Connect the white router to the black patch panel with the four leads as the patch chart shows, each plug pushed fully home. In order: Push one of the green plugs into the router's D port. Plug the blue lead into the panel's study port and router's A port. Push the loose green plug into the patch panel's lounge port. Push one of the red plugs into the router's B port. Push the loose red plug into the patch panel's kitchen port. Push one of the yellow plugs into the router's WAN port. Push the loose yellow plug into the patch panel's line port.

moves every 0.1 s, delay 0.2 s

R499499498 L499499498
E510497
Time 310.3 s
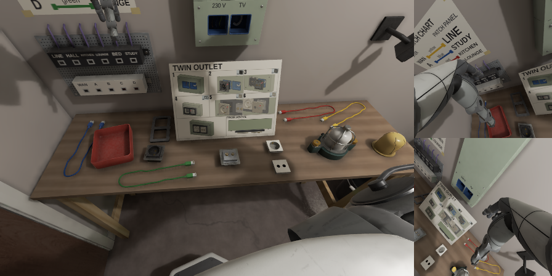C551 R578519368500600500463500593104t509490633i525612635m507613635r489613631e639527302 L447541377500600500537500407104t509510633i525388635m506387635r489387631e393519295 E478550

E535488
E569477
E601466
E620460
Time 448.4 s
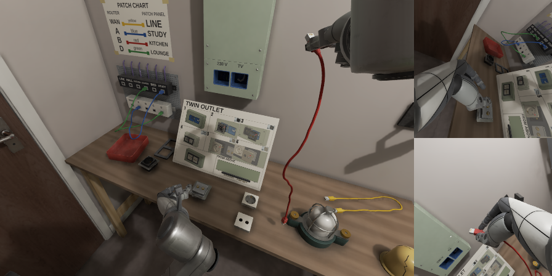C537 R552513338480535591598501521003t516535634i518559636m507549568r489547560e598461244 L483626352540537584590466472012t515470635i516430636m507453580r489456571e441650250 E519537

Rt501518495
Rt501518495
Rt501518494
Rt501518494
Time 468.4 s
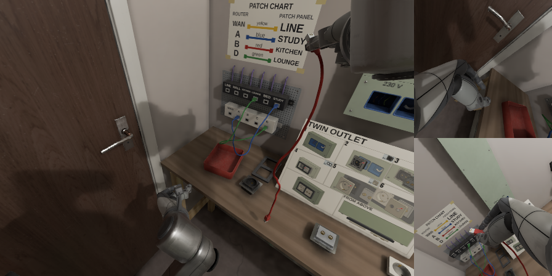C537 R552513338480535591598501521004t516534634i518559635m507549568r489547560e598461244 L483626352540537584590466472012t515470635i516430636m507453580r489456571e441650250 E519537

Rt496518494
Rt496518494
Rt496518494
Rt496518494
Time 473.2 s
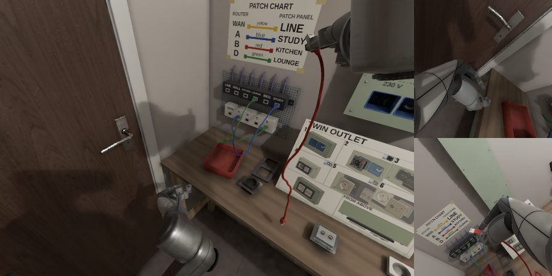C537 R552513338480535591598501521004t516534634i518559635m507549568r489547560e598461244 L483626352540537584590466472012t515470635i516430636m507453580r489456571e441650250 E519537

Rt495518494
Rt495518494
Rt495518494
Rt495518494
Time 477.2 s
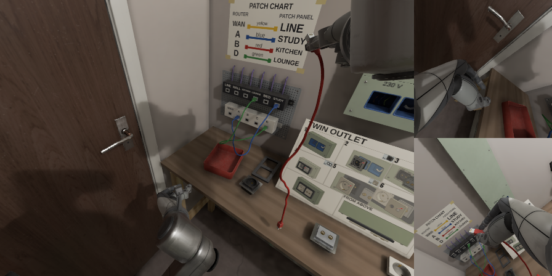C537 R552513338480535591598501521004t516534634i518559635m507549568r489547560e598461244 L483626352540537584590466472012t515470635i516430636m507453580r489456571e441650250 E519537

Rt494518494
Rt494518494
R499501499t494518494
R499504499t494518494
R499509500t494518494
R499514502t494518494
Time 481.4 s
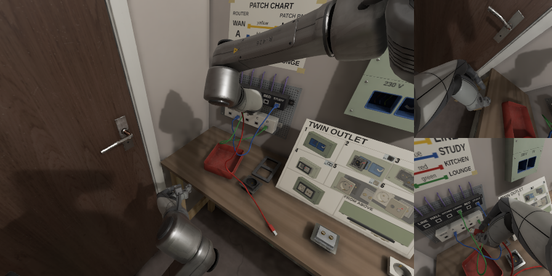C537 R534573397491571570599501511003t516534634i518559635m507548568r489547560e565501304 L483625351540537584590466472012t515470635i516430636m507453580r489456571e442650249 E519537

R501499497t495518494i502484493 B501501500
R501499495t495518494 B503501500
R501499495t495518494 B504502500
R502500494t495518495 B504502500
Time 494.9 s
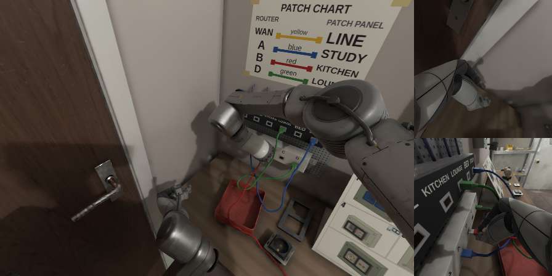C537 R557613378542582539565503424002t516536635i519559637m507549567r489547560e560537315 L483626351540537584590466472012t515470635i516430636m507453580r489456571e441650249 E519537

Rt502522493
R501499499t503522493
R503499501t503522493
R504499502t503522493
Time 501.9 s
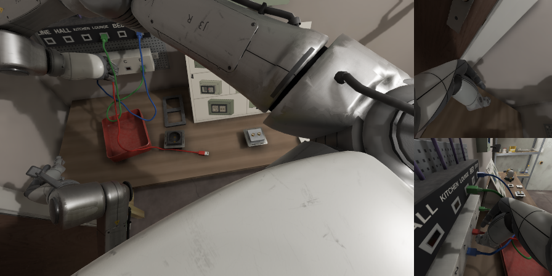C561 R422602373496581558600502504011t515531634i516570636m507547580r489543571e473529332 L397618298462537585579466551012t515470635i516430636m507453580r489456571e449642201 E469560

R484474479
R490470477
R500466474
R508462471
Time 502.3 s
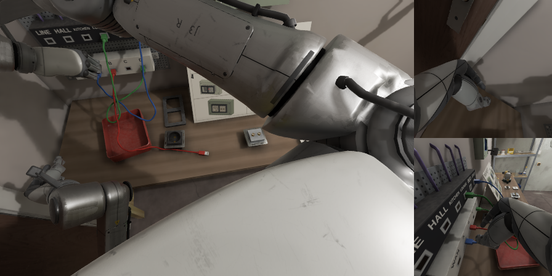C561 R414593366496581558600502504011t515531634i516570636m507547580r489543571e469526325 L397618298462537585579466551012t515470635i516430636m507453580r489456571e449642201 E469560

R514460471500499501500e510459498
R517460472500498501500e513453494
R523466480500495501500e520452499
R530473490500489501500
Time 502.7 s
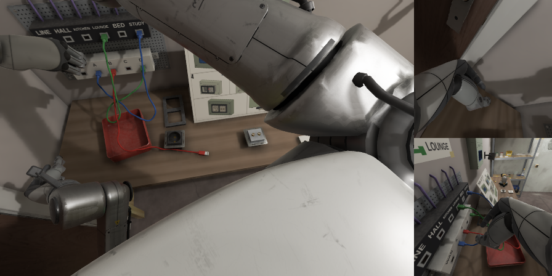C561 R416578355495581559600503505011t515531634i516570636m507547580r489543571e471513323 L397618298462537585579466551012t515470635i516430636m507453580r489456571e449642201 E469560

R539482504501483503500
R547490516502476504500
R552495524502472505500
R554497527502470505500e576473537
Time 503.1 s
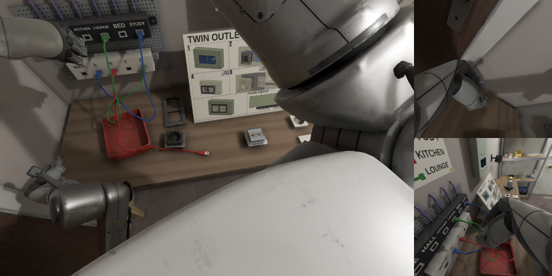C561 R426567350484580558598505520011t515531634i516570636m507547580r489543571e484493326 L397619299462537585579466550012t515470635i516430636m507453580r489456571e449642201 E469560

R554499528502469505500e583482537
R554500528502469505500
R553499528502469505500
R553499528502470506500
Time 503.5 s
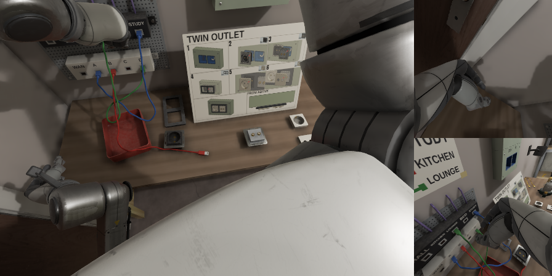C561 R445566361454575548580511559011t515531634i516570636m507547580r489543571e513480340 L397618298462537585579466550012t515470635i516430636m507453580r489456571e448642201 E469560

R549500527502472506500e605512512
R543500524502475505500e596517502
R533499518502480503500e575518497
R522499512502486502500e552515496
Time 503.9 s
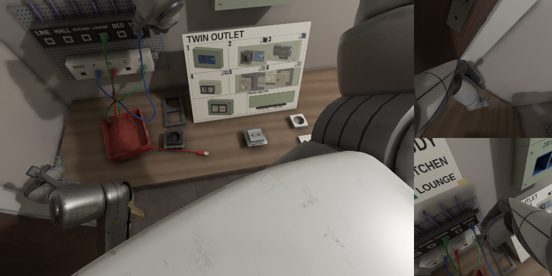C561 R465566371432569525547515587011t515531634i516570636m507547580r489543571e555481349 L397618298462537585579466550012t515470635i516430636m507453580r489456571e448642201 E469560

R512499506501493501500
R504499502
R500499500500500500500
R499499499
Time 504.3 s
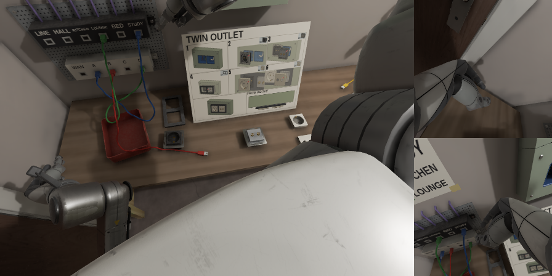C561 R474566377426566511526514596011t515531634i516570636m507547580r489543571e578487347 L396618298462537585579466551012t515470635i516430636m507453580r489456571e447642201 E469560

hold
hold
hold
R498499498
hold
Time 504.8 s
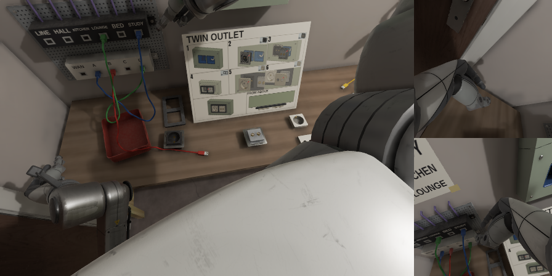C561 R475566377425566511526514596011t515531634i516570636m507547580r489543571e579487347 L397618298462537585579466551012t515470635i516430636m507453580r489456571e448642201 E469560

R499499498
hold
hold
B499499500
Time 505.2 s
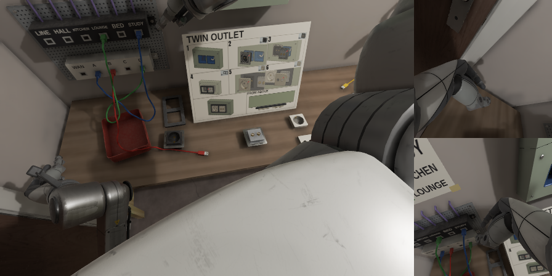C561 R474566377426566511526514596011t515531634i516570636m507547580r489543571e578487347 L397618299462537585579466551012t515470635i516430636m507453580r489456571e448642201 E469560

B492496500
B479491500
B465485501
B454479501
B447475501
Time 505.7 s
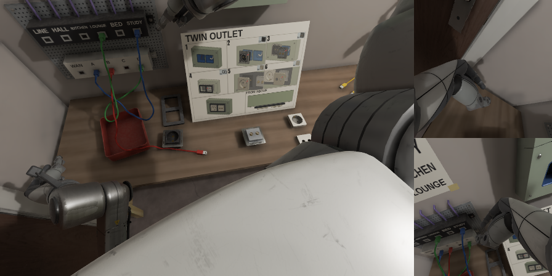C561 R475566376426566510526514595011t515531634i516570636m507547580r489543571e580487346 L397619298462538585579466551012t515470635i516430636m507453580r489456571e450642199 E469560

B443474501
B444475501
B450477501
B459481501
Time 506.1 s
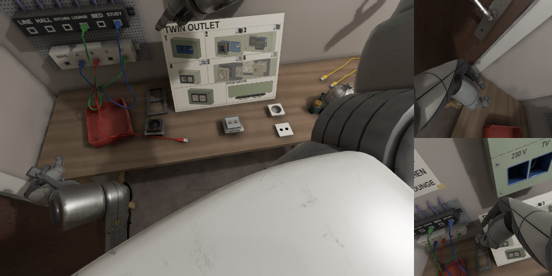C561 R474565377425566511526514596011t515531634i516570636m507547580r489543571e578487347 L397618298462537585579466551012t515470635i516430636m507453580r489456571e448642201 E469560

B471487501
B485493500
hold
hold
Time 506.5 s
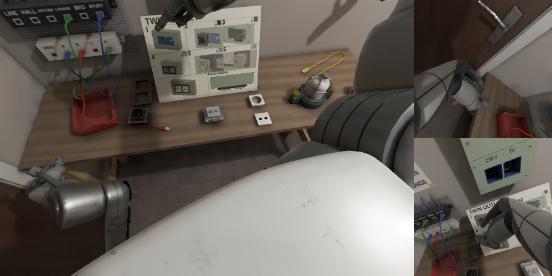C561 R474566377425566511526514596011t515531634i516570636m507547580r489543571e577487348 L396618299462537585579466551012t515470635i516430636m507453580r489456571e446643202 E469560

hold
hold
hold
hold
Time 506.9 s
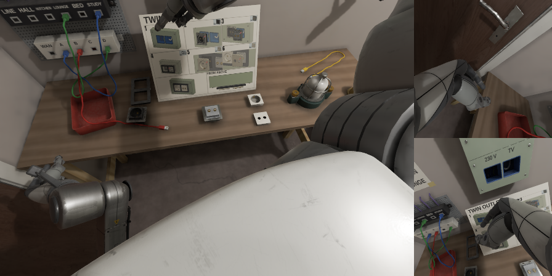C561 R474566377426566511526514595011t515531634i516570636m507547580r489543571e579487347 L397619299462537585579466551012t515470635i516430636m507453580r489456571e448642200 E469560

hold
hold
L504498503500501500500
L511496507500502500500
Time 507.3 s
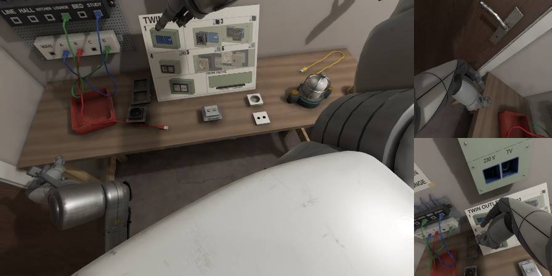C561 R474566377425566511526514596011t515531634i516570636m507547580r489543571e578487347 L397618299462537585579466551012t515470635i516430636m507453580r489456571e448642201 E469560

L519494515499503500500
L526493522498505500500e506501525
R500499499 L534491529498507499500e507500532
L539489533498508499500e506498536
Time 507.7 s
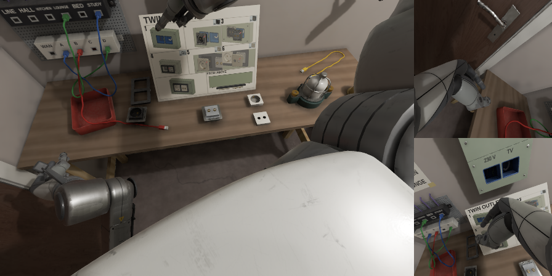C561 R474566377426566511526514596011t515531634i516570636m507547580r489543571e578487347 L401617302464538585580466549012t515470635i516430636m507453580r489456571e450643204 E469560

L541488535498508499500e496497540
L541488535497509500500e484495542
L541488535497509500500e481493544
L541488536498509499500e479489547
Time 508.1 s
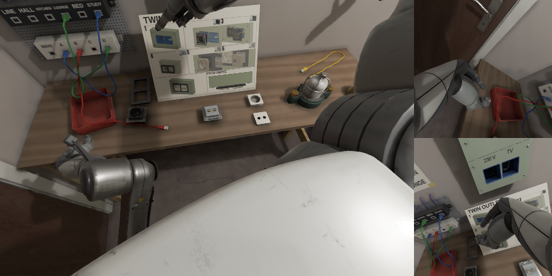C561 R474566377426566511526514596011t515531634i516570636m507547580r489543571e578487347 L416613315472541587584467542012t515470635i516430636m507453580r489456571e451642218 E469560

L541488536498509499500e476485551
L540488535497509499500e477482552
L539488533497510499500e482480549
L536490531496511499500e483479544
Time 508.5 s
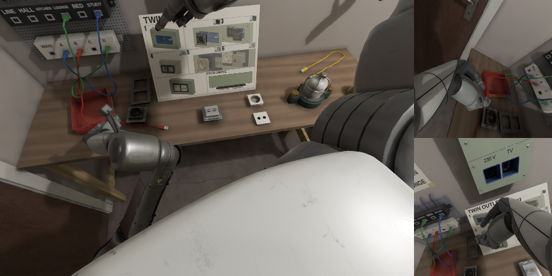C561 R474566377426566511526514596011t515531634i516570636m507547580r489543571e578487347 L434609330483544588589468533012t515470635i516430636m507453580r489456571e443638237 E469560

L528494526495515500500e484483531
L519497520494519500500e485489516
L508502512493524501500e478495502
L500506506492528502500e462495495
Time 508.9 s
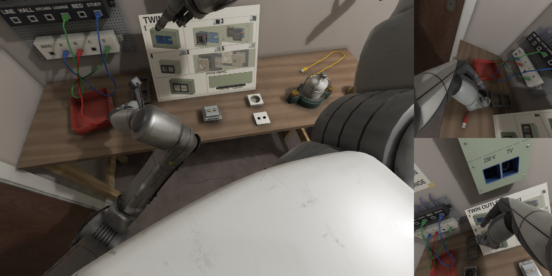C561 R474566377425566511526514596011t515531634i516570636m507547580r489543571e578487347 L449606343496549587593470521012t515470635i516430636m507453580r489456571e436630254 E469560

L494508503491530503500e453493491
L493509502491531503500e452490489
L493509502491532504500e454488489
L494509502492532506500e455486490
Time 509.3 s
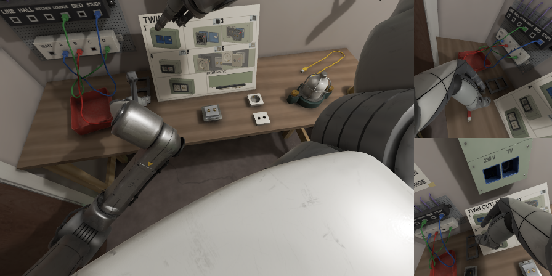C561 R474565377426566511526514596011t515531634i516570636m507547580r489543571e578487347 L452608347524559577596474490012t515470635i516430636m507453580r489456571e424628254 E469560

L494509502493532507500e456482492
L494510503494531508500e464483493
L494509503494531508500e468482495
L495509503495531508500e467479498
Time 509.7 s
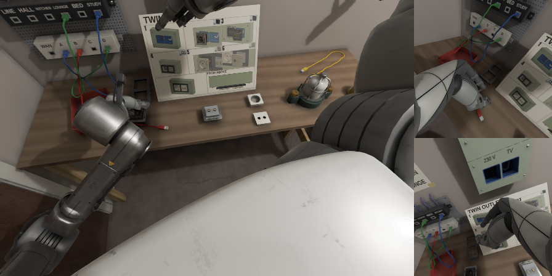C561 R474566377425566511526514596011t515531634i516570636m507547580r489543571e579487347 L451613348548570553585478453012t515470635i516430636m507453580r489456571e406622250 E469560

L495509503497531509500e466475501
L496510502498531509500e468473503
L497510502499531509500
L497509502500531510500
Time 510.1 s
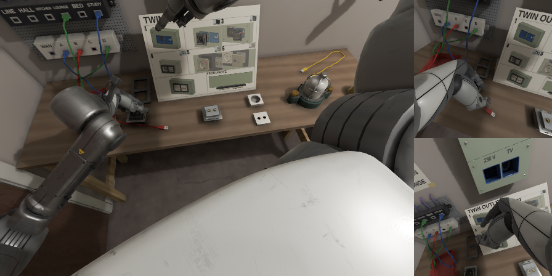C561 R475566377426566511526514596011t515531634i516570636m507547580r489543571e579487347 L450618349556579525560482422012t515470635i516430636m507453580r489456571e394614250 E469560

L497509502501531510500
L498509502502530509500
L498512502502528508500
L498515501502524507500
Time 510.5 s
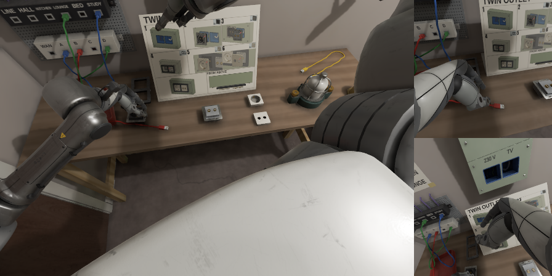C561 R475566377426566511526514596011t515531634i516570636m507547580r489543571e579487347 L449623349549587501523487404012t515470635i516430636m507453580r489456571e384603253 E469560

L498517500502517505500
L499517499502511503500
L500514499
L500511499
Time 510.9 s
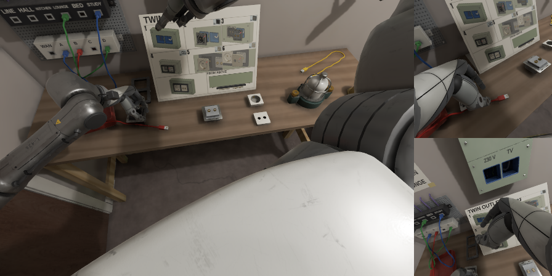C561 R475566376426566511526514596011t515531634i516570636m507547580r489543571e579487346 L448629350538592488491490401012t515470635i516430636m507453580r489456571e380596256 E469560

L500506499500500500500
hold
hold
L503501497501500497500
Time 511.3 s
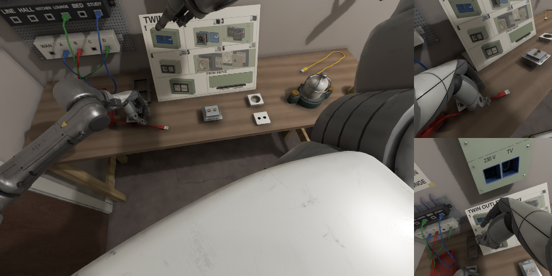C561 R475566376426566511526514596011t515531634i516570636m507547580r489543571e579487346 L448634350536592487487491401012t515470635i516430636m507453580r489456571e381598255 E469560

L507505496503499494500
L512510494504498490500
L516512493505498488500
L516514493505498488500
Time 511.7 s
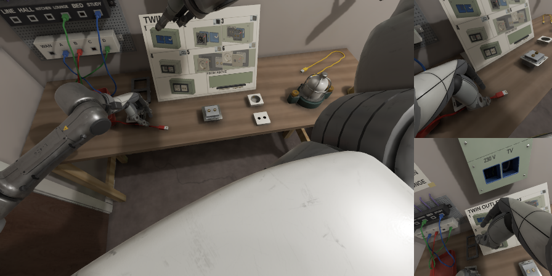C561 R475566376426566511526514596011t515531634i516570636m507547580r489543571e579487346 L450636349541590489487494401012t515470635i516430636m507453580r489456571e382600253 E469560

L514514494505499489500
L510513496503499493500
L506511498
L503508499
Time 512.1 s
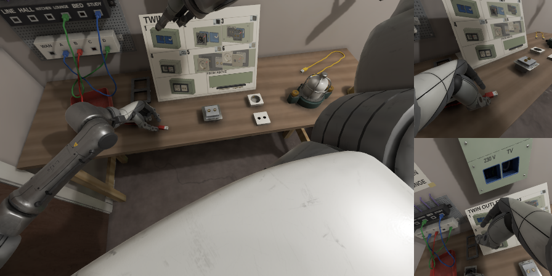C561 R475566377426566511526514596011t515531634i516570636m507547580r489543571e579487347 L457641347555583496489502401012t515470635i516430636m507453580r489456571e386609246 E469560

L501506499
L500504499
Lt500499500
L500504499
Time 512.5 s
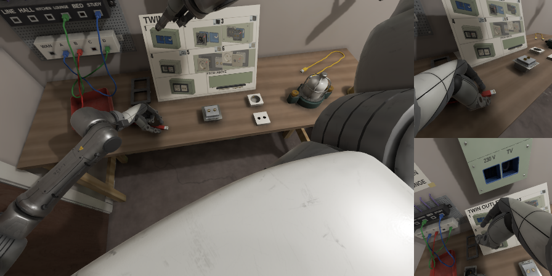C561 R474566377425566511526514596011t515531634i516570636m507547580r489543571e579487347 L458644348556583497489503401012t515469634i516430636m507453580r489456571e388612245 E469560

hold
Lt500498500i500502500
Lt501495500i501506500
hold
Lt501494500i501506500
Lt501493500i500506500
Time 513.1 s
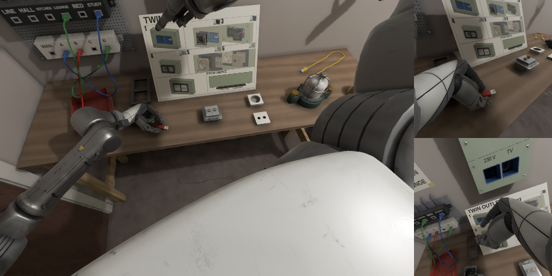C561 R474566377426566511526514596011t515531634i516570636m507547580r489543571e579487347 L458644348556583496489503401010t515469635i517432636m507453580r489456571e388612245 E469560

Lt501493500i500506500
Lt501492499i500506500
Lt501489497i501508497
Lt503476491i504521490m500500497r500500497
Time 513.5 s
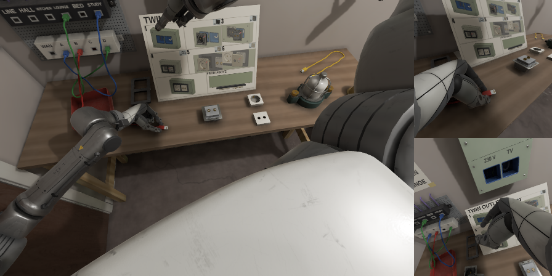C561 R474566377426566511526514596011t515531634i516570636m507547580r489543571e579487347 L458644348556583496489503401005t516466636i517438636m507453580r489456571e388612245 E469560

Lt505464484i507532482
Lt505461481i507534480m500500496r500500497
Lt505462482i507534481m500500497r500500497
Lt504462482m500500497r500500497
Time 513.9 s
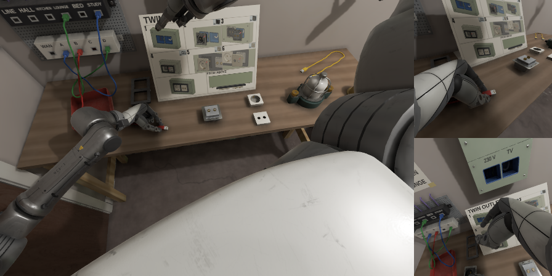C561 R474566377426566511526514596011t515531634i516570636m507547580r489543571e579487347 L458644348556583496489503401001t516464635i517440635m507453578r489456569e388612245 E469560

Lt505463483m500500497r500500497
Lt504463483m500500497r500499497
L500503499501500500500t505463483m500500497r500499497
L500501497t505463483m500500497r500499497
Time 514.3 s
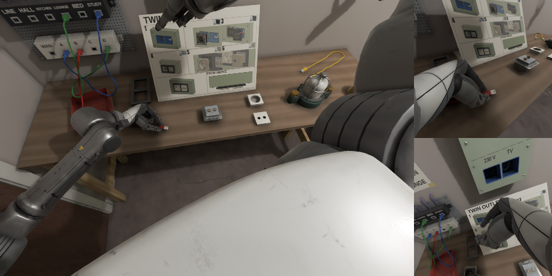C561 R474566377426566511526514596011t515531634i516570636m507547580r489543571e579487347 L458644348556583496489503401001t516463635i518440635m507453574r489456565e388612245 E469560

L501499494t505463483m500500497r500499497
L501495489t504463483m500500497
L501489484t504463483m500499498r500499499
L501484481t503470487i505528486m500499498r500499499
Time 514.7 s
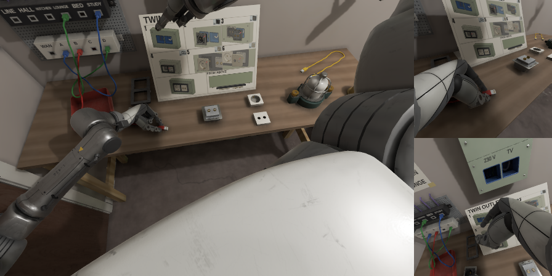C561 R474566377426566511526514596011t515531634i516570636m507547580r489543571e579487347 L458644347556583497489503401001t516463635i518440635m507453570r489455562e388612244 E469560

L500481480500499500500t502478492i504521491m500499498r500499499
L497478481499496500500t502482494i503517493
L493473485499491500500t502478492i504521491
L487467491499485499500t503474490i505524489
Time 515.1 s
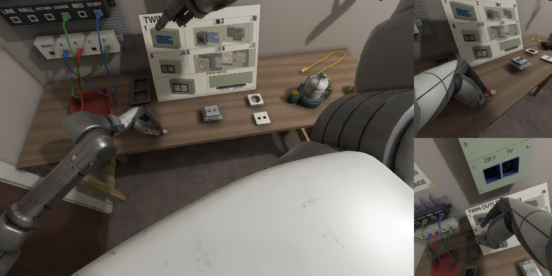C561 R475565377425566511526514596011t515531634i516570636m507547580r489543571e579487347 L459638340556583497490503401002t516464635i517440636m507451567r489453560e385612239 E469560

L482462496499480499500t503471488i505528486m500500501
L478457501499476500500t503467486i506531484
L475454504499473500500t504464484i507534482
L473454507499472500500t504463483i507535480
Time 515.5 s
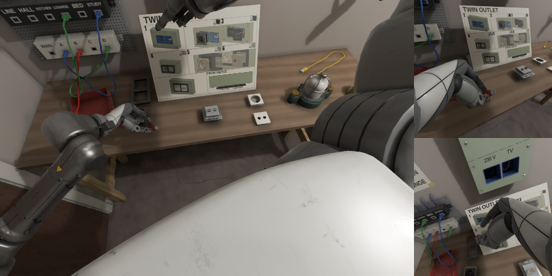C561 R475566377426566511526514596011t515531634i516570636m507547580r489543571e579487347 L454626336556582507509502400002t516463635i517440636m507451567r489453560e385614234 E469560

L472456509499473500500t504463483e502492524
L469460513499474500500t504463483e500487528
L467464516499475500500t504463482
L464467519499476500500t504463482
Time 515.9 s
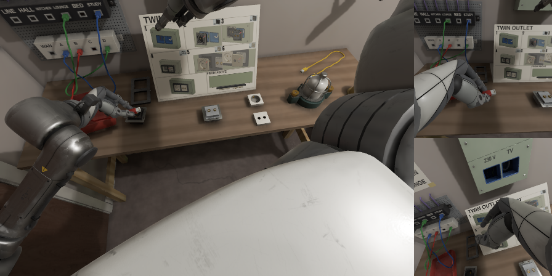C561 R474566377426566511526514596011t515531634i516570636m507547580r489543571e579487347 L442608340550582526546501411001t516463635i518440636m507451568r489453560e387613240 E469560

L462469522499477500500t504463483
L461471523499478500500t504464483
L461471523499478500500t504464483
L462471523499477499500t504463483e500475530
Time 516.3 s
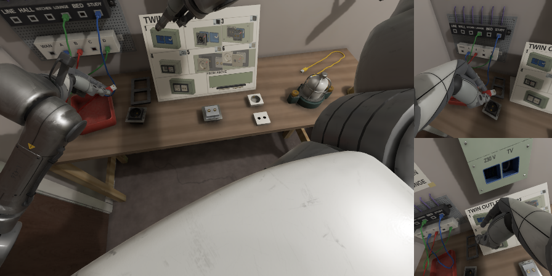C561 R475566377426566511526514596011t515531634i516570636m507547580r489543571e579487347 L428594348540582540573499431001t516463634i518440636m507451568r489453560e387607251 E469560

L462471523499477500500t504463483
L461472524499477500500t504463483
L462474525500478500500t504463483
L463479528500478500500t504463483
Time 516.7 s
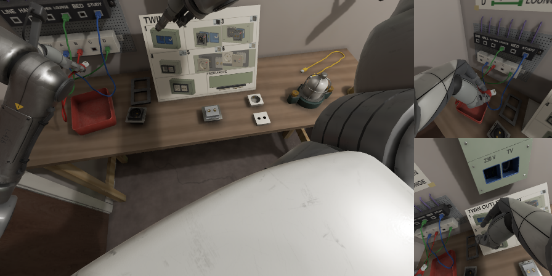C561 R475566376426566511526514596011t515531634i516570636m507547580r489543571e579487347 L411583358526583549590497457001t516463634i518440636m507451568r489453560e387598263 E469560

L464485531500477500500t504463483e507472528
L466494535500477500500t504463483e511473529
L468500537500477500500t504464483e515475529
L472504537500480500500t504464483e519477529
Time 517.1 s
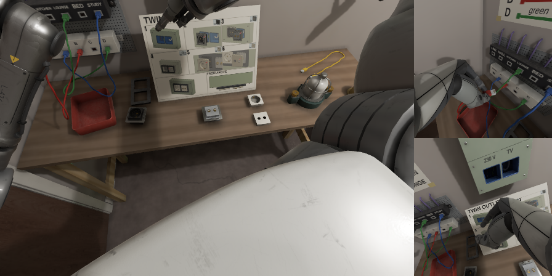C561 R475566376426566511526514596011t515531634i516570636m507547580r489543571e579487347 L395575369511583555599495487001t516463634i518440636m507451568r489453560e389587274 E469560

L477505535500483500500t504463483e520476527
L483504531501488500500t504463483
L488502526501492500500t504464483
L494501520t504464483
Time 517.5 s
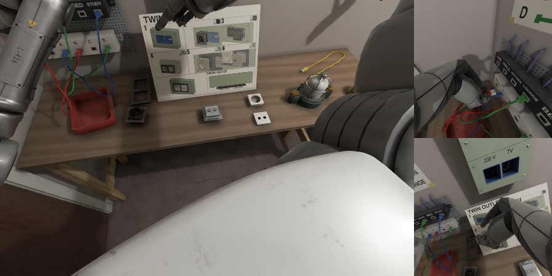C561 R475566376426566511526514596011t515531634i516570636m507547580r489543571e579487346 L383576384497584555599494515001t516463634i518440636m507451568r489453560e396577285 E469560

L498500515t504464483
L499500510t504464483
L499499506t503466485i506533482
L500500502t502474490i504526488m500500499
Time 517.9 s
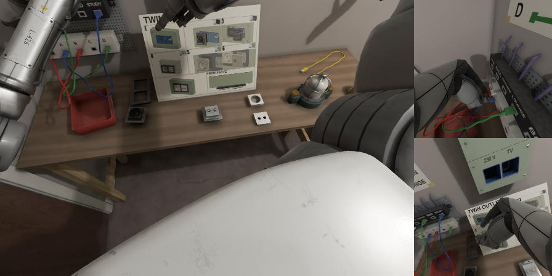C561 R475566376426566511526514596011t515531634i516570636m507547580r489543571e579487346 L380577394493583555597494522001t516463634i518440636m507451568r489453560e401571291 E469560

Lt501482494i503518493
Lt501482495
Lt501482494
Lt502482494
